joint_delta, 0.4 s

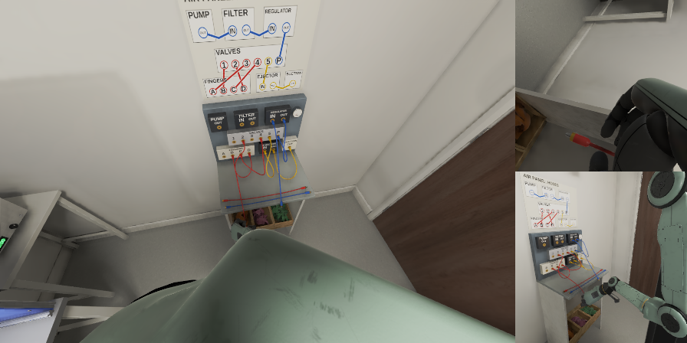R joints 80 -20 107 45 -54 -132, 259 -359 732, 11 -75 -65, 95 27 -15, 11, tips 22 35 128, 23 78 131, 8 53 89, -13 49 80. Torso joints 652. Base. Head -65 52. Camera 61 -70 1625, 26 -56 -79, -91 -42 0

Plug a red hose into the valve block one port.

R488509482493517509500i499501500m500500500r500500500 B500500500 E501500
